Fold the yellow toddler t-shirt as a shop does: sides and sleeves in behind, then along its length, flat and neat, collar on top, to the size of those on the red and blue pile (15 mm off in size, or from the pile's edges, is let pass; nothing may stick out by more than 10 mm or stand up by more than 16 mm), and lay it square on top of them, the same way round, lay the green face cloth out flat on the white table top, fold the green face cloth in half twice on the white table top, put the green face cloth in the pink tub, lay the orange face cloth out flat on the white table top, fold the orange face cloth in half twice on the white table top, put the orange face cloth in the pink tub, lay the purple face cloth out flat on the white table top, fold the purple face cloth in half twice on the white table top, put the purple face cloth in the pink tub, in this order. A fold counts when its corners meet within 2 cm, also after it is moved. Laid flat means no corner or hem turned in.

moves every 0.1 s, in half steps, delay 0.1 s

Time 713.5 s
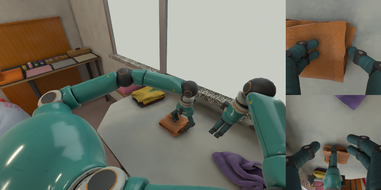C534 R570617355485595528431510429049t500467645i512532646m488533646e552577269 L542642389496599513564512424052t500535645i512466646m488466646e473577404

L497500505t500495500i500504500m500504500
L497498505502500500500t500492498i500506499m500506499
L497500505t500492498i500506499m500506499
L497500504502500502500t500493499i500506499m500506499
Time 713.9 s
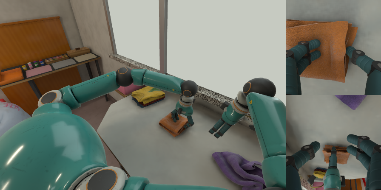C534 R570617355485595528431510429049t500467645i512532646m488533646e552577269 L541642390496599513564513424043t500530644i512470646m488470646e473576405

L495500505502500502500t500495500i500505500m500505500
L495500503t500496500i500505500m500505500
L497500505t500496500i500505500m500505500
L497498505t500496500i500504500m500505500
